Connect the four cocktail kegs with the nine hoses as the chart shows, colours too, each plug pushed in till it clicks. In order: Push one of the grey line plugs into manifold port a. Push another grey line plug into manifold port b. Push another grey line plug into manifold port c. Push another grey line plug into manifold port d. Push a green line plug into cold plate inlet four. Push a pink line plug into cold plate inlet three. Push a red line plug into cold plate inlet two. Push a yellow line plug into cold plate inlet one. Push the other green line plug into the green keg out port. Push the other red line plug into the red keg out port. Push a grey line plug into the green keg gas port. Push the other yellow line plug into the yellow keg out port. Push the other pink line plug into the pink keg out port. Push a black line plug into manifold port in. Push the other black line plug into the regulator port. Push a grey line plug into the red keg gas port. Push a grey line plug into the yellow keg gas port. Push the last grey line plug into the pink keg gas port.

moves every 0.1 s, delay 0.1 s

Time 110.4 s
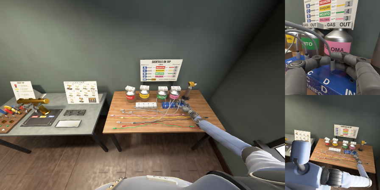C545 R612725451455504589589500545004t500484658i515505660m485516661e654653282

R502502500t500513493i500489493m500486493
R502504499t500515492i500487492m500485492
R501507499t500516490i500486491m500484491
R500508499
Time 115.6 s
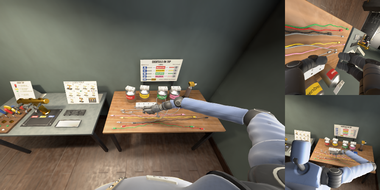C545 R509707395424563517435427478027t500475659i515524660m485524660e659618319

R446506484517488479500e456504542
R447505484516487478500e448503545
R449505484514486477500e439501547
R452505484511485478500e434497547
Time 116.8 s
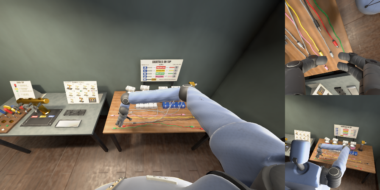C545 R450717375480596519458509410027t500475659i515524660m485524660e578613366

R456513484494480485500e418490503
R461521485492480488500e424483501
R469527488492481490500e436488496
R482527494493485494500e458500493
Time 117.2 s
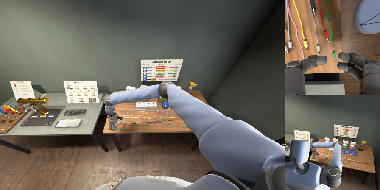C545 R435723369494600508485507401027t500475659i515524660m485524660e544607369

R494525497495491497500
R501515499498496499500
hold
hold
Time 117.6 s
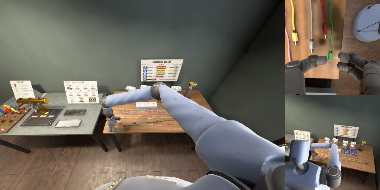C545 R431734367500600500502500400027t500475659i515524660m485524660e532608366

hold
hold
R500510502
R501520504
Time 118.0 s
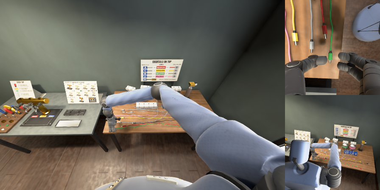C545 R431734368500600500501500400027t500475659i515524660m485524660e532608366

R501524503
R501522502
R501518500
R500513500
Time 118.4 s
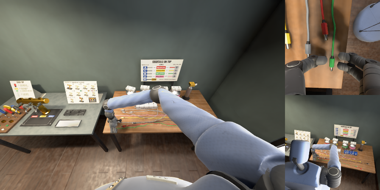C545 R432743369501600500501500400027t500475659i515524660m485524660e531614363

R499507499
hold
Rm500500501
hold
Ri500500501
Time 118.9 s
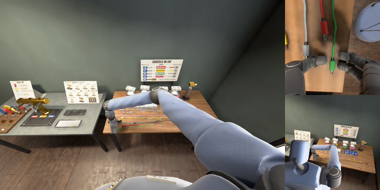C545 R431747369500600500501500400027t500475658i515524659m485524659e530616363

Rm500501501
hold
Rt500499501
Rt500504501i500497501m500497501
Ri500496501m500496501
Rt500505500i500495500
Rt500504500i500495500m500495500
Ri500495500m500495500
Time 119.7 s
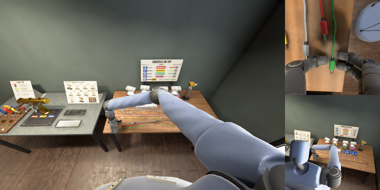C545 R431746369500600500501500400019t500479659i515520660m485520660e530615363

Rt500503500i500495500m500495500
Rt500503500i500496500m500496500
Rt500503500i500496500m500499500
Rt500498500i500496500m500501500
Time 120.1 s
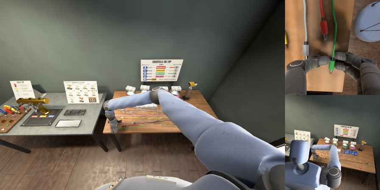C545 R431746369500600500501500400011t500482658i515515660m485516660e530616363

Ri500496500
Ri500496500
Ri500496501
Ri500496501m500501501
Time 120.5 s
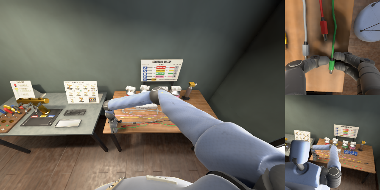C545 R431747369500600500501500400011t500480658i515511659m485516659e530616363

Ri500496501
Ri500495501
Ri500495500
Ri500495500
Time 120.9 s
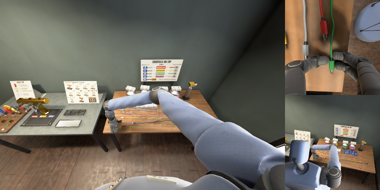C545 R431746369500600500501500400011t500479658i515508660m485517660e530616363

Rt500504499i500498499m500498499
Rt500511496i500494496m500493497
Rt500516492i500489493m500488494
R500500499t500517491i500487493m500487494
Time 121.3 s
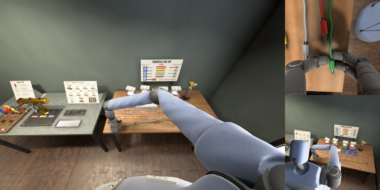C545 R431747369500600500501500400009t500480658i515507660m485516659e530616363

R500495499t500516491i500487493m500487494
R500488499
R500481499t500513493i500489494m500489495
R500479499t500511495i500490495m500490496
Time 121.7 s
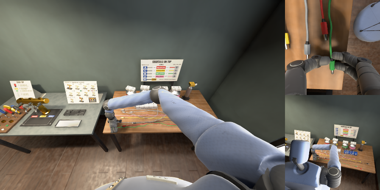C545 R432745369500600500501500400006t500483658i515507660m485516659e531614363

R500485499t500511494
Rt500512494i500489494m500489495
R499499499t500514492i500487492m500487494
Rt500516491i500486491m500486493
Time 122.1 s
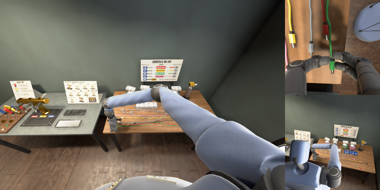C545 R432739369500600500501500400006t500483658i515507661m485516660e532612365

Rt500517491i500485491
hold
Rm500485493
hold
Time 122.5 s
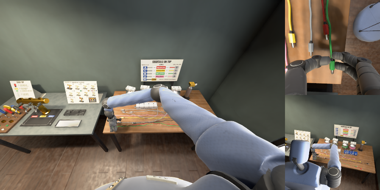C545 R432739369500600500501500400005t500483658i515507661m485516660e532612365

hold
hold
hold
R500499499
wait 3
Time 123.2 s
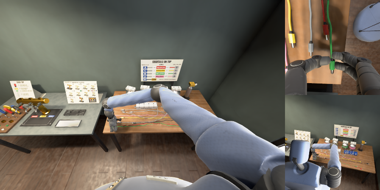C545 R432739369500600500501500400005t500484658i515507661m485516661e532612365

hold
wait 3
R500484500501497500500
R503469501501494500500
R516462507502490499500
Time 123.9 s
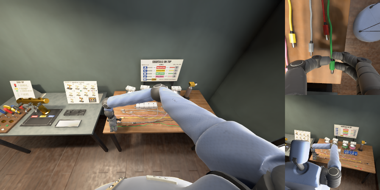C545 R432737369500600501503501400005t500484658i515506661m485516661e533610365

R530465513504486498500e525467516
R540472518505484498500
R545481520506484499500
R547486523507484499500
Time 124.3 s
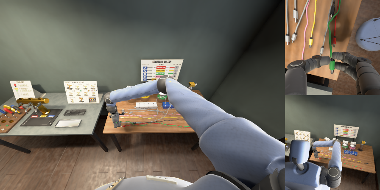C545 R441724374501600506519505402005t500484658i515506661m485516661e544597372

R546487523509484499500
R543487523510484499500
R540489522510485499500
R538490522511486499500
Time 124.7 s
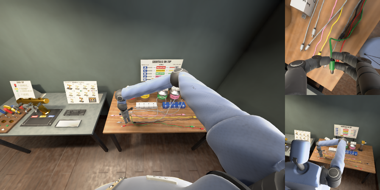C545 R461718384499598518542517411005t500484658i515506661m485516661e563588375

R537491521512486499500e542481500
R535491521513486499500
R534491520514487498500
R532492519515488497500
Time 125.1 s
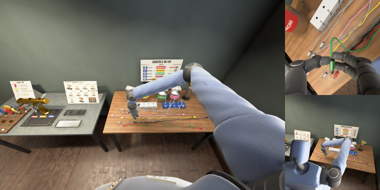C545 R479714396493593536563532429005t500484658i515506661m485515661e581580375

R531493518515489496500
R529493518515490495500
R527493518515491494500
R527494518516492493500e525502493
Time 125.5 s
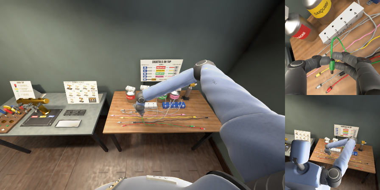C545 R491711404491585552574541447005t500484658i515506661m485515661e593575374

R526494517516493491500t500515492i500486492m500486493e524508493
R526494516516495490500t500516491i500485491m500485492e520511493
R524494517516497489500e510507497
R523495517516498489500e496499501
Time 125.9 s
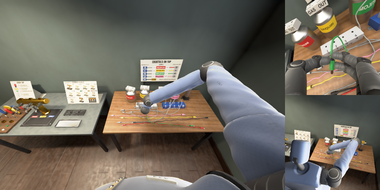C545 R504708414494570571585541467005t500484658i515506661m485515661e602577371

R521495518515500488500e485498505
R521496518515502487500e485506505
R521495518515503487500e489514502
R522496518514504486500
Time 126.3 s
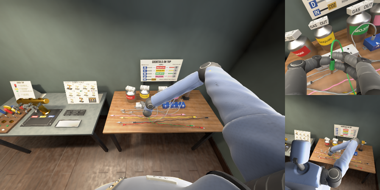C545 R513706422502555583591533476005t500484658i515506661m485515661e599578372

R522497519513506486500
R521500520513508487500
R520503521514508488500
R519507522514509488500
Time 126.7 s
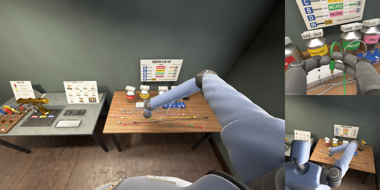C545 R524704431517537592595519475005t500484658i515506661m485515661e600591369

R518511523513510489500
R516519521513510490500
R512525519512509491500
R508526514507506494500
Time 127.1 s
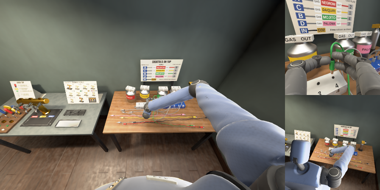C545 R534708442534515593593509464005t500484658i515507661m485515661e592607366

R505522510503502498500
R502512505
hold
R498499499m500486493
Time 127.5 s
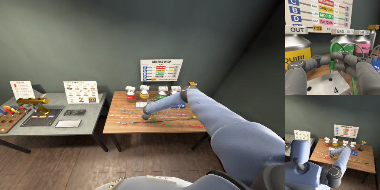C545 R538718448541503591591506459005t500484658i515507661m485515661e582615365

Rt500512494i500488493m500489495
hold
Rm500489494
hold
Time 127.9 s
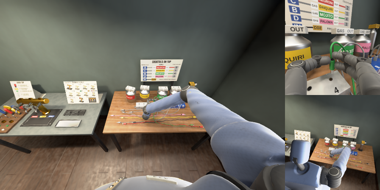C545 R538719449541503591591506459005t500483658i515507662m485516661e582615365

hold
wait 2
R499498498
hold
R499499498
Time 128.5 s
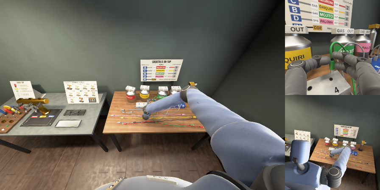C545 R537719448541504591591506459005t500483658i515507662m485516661e582615365

hold
hold
hold
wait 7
R497505498
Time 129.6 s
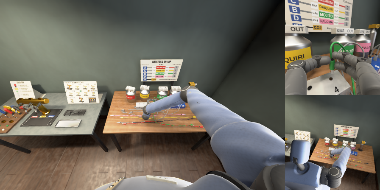C545 R537719448541504591591506459005t500483658i515507662m485516661e582615365

R495511498500501499500
R495510498t500513493i500487492m500488494
R498506498500500499500
R500505498i500488492
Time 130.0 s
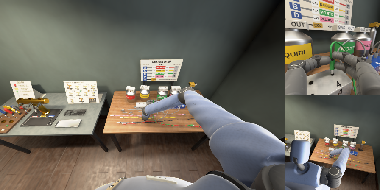C545 R536723448542503591591505458005t500483658i515507662m485516661e579618364

R499505498
R499506498t500512493
R498507498t500513493i500487492
R499507498
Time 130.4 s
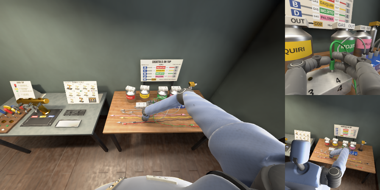C545 R536726448542503591591505458005t500483658i515507662m485515661e577619364

R499508498t500515491i500486491m500486492
R500509498t500516490i500485490m500485491
R500510498t500517490i500484490m500484491
R499507498
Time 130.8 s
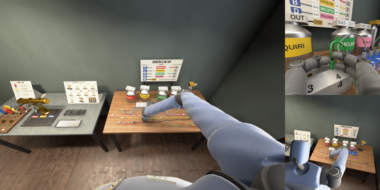C545 R536728449542503591591505458005t500484658i515507661m485515661e575621364

R499506498
R499502498
R499499498
R499498498
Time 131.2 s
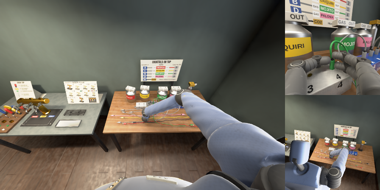C544 R536728449542503591591504458005t500484658i515507661m485515661e575621364

hold
hold
R499498497t500514491i500487491m500487492
R498498496t500505496i500499495m500495496
